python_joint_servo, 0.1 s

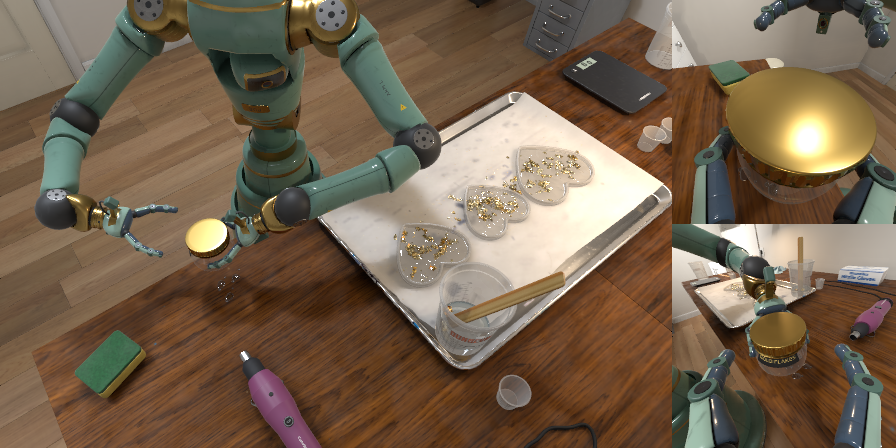R joints 50 40 -42 85 125 -71 16, 435 -69 151, -8 96 -27, 100 7 -2, 80, tips 0 -45 97, 0 45 97. L joints 58 46 -74 108 80 -21 69, 427 -1 98, 36 -84 -41, -92 -39 0, 70, tips 0 48 92, 0 -34 99. Torso joints 309. Camera 865 295 818, -59 -9 -80, -15 99 -1
right.servo_j([0.872, 0.705, -0.741, 1.483, 2.189, -1.232, 0.277])
right.gripper.move(0.080)
right.move_thumb(0.000, -0.045, 0.097)
right.move_index(0.000, 0.045, 0.097)
left.servo_j([1.012, 0.805, -1.292, 1.887, 1.404, -0.369, 1.201])
left.gripper.move(0.070)
left.move_thumb(0.000, 0.048, 0.092)
left.move_index(0.000, -0.034, 0.099)
torso.move(0.309)

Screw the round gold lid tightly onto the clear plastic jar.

right.servo_j([0.845, 0.581, -0.715, 1.295, 2.297, -1.383, 0.080])
right.move_index(0.000, 0.046, 0.097)
left.servo_j([0.995, 0.766, -1.219, 1.782, 1.815, -0.527, 0.730])
left.gripper.move(0.056)
left.move_thumb(0.000, -0.010, 0.080)
left.move_index(0.000, 0.019, 0.072)
